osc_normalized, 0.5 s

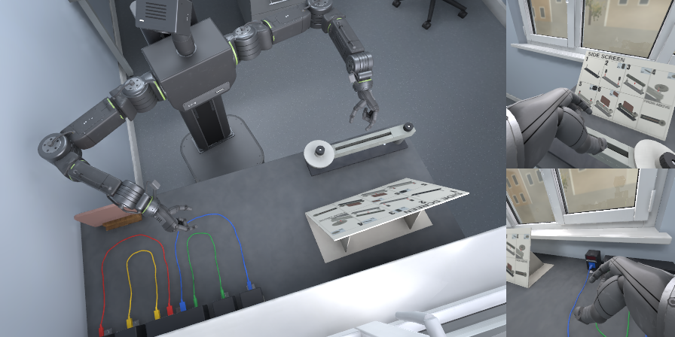R 522 -249 202, 13 72 -68, 98 -18 0, 31, tips 13 9 104, 13 69 105, 5 37 62, -8 34 56, -18 33 50. L 522 404 202, 34 -64 -69, -88 -47 0, 30, tips 13 -10 105, 12 -69 105, 5 -36 62, -9 -34 55, -18 -33 50. Base. Camera 834 -136 1135, -36 14 -92, 49 87 -6

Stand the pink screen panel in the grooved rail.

[0.000, -0.002, -0.001, 0.000, 0.000, 0.000, 0.24, 0.000, 0.000, 0.000, 0.000, 0.000, 0.000, 0.000, 0.000, 0.000, 0.000, 0.000, 0.000, 0.000, 0.000, 0.000, 0.000, -0.002, 0.001, 0.000, 0.000, 0.000, 0.25, 0.000, 0.000, 0.000, 0.000, 0.000, 0.000, 0.000, 0.000, 0.000, 0.000, 0.000, 0.000, 0.000, 0.000, 0.000, -0.202, 0.153, -0.442]
